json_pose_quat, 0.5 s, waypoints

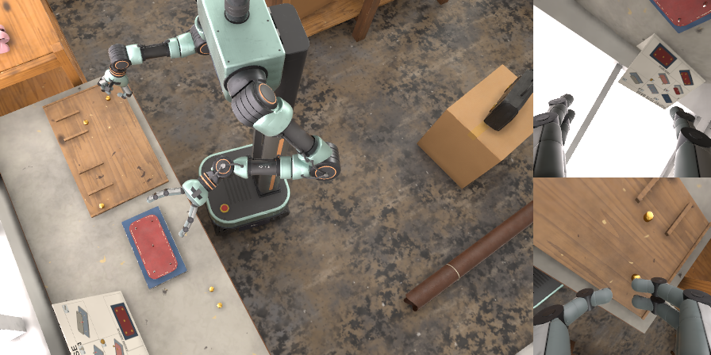R 485 -260 948, 31 -2 -95, 78 -56 27, 23, tips 0 -20 129, 12 19 130, -12 19 130. L 386 373 1170, 90 36 -23, -43 78 -45, 126, tips 0 75 145, 12 -74 147, -12 -74 147. Base. Camera 298 821 2539, -17 -33 -93, -95 31 7
{"right": {"position": [0.485, -0.260, 0.948], "rotation": [0.081, 0.874, 0.460, 0.135], "gripper": 0.023, "thumb": [0.000, -0.020, 0.129], "index": [0.012, 0.019, 0.130], "middle": [-0.012, 0.019, 0.130]}, "left": {"position": [0.386, 0.373, 1.170], "rotation": [0.620, -0.329, 0.712, -0.031], "gripper": 0.126, "thumb": [0.000, 0.075, 0.145], "index": [0.012, -0.074, 0.147], "middle": [-0.012, -0.074, 0.147]}, "base": [0.000, 0.000, 0.000]}

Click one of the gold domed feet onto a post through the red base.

{"right": {"position": [0.499, -0.297, 0.927], "rotation": [0.091, 0.884, 0.437, 0.137], "index": [0.012, 0.020, 0.130], "middle": [-0.012, 0.020, 0.130]}, "left": {"position": [0.386, 0.371, 1.171], "rotation": [0.620, -0.328, 0.712, -0.030]}}
